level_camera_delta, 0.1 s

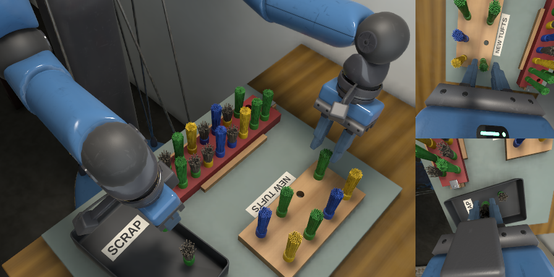R -70 610 328, 17 97 17, 70 0 -71, 22. L 217 612 464, -17 97 -17, -70 0 71, 33. Base. Camera 1549, 0 78 62, 100 0 0

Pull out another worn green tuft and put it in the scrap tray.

R501525501500500500478 L500521501 B500500500
